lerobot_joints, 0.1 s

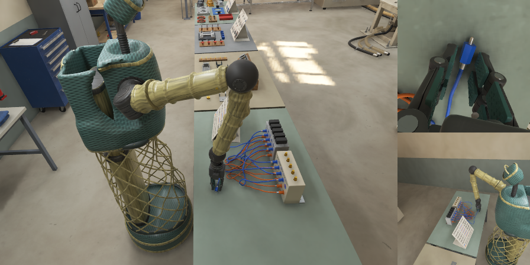R joints 117 22 -3 131 34 20 55, 440 -341 20, -2 -7 -100, -95 32 0, 28. Torso joints 835. Base. Camera 307 -1196 1141, 4 76 -65, 99 -10 -5
{"j1.pos": 116.9, "j2.pos": 21.7, "j3.pos": -2.8, "j4.pos": 131.3, "j5.pos": 34.2, "j6.pos": 19.9, "j7.pos": 55.4, "grip.pos": 25, "t1.pos": 834.8, "forward.pos": 0.0, "left.pos": 0.0, "turn_left.pos": 0.0}

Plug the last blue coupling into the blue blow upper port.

{"j1.pos": 116.8, "j2.pos": 21.8, "j3.pos": -2.8, "j4.pos": 131.3, "j5.pos": 34.1, "j6.pos": 19.9, "j7.pos": 55.4, "grip.pos": 0, "t1.pos": 834.6, "forward.pos": 0.1, "left.pos": 0.0, "turn_left.pos": 0.0}
